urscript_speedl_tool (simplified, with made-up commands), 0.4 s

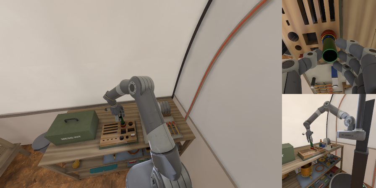R -204 774 560, 15 99 0, 1 -1 100, 32, tips 0 -27 175, 30 22 177, 0 29 178, -30 22 177. Base. Camera 959, 0 64 76, 100 0 0

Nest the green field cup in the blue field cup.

speedl(in_tool([-0.002, -0.008, 0.014, -0.06, -0.04, 0.01]), a=5)
rq_move(226)
set_thumb([0.000, 0.000, 0.000])
set_index([0.000, 0.000, 0.000])
set_middle([0.000, 0.000, 0.000])
set_ring([0.000, 0.000, 0.000])
set_base([0.000, 0.000, 0.000])
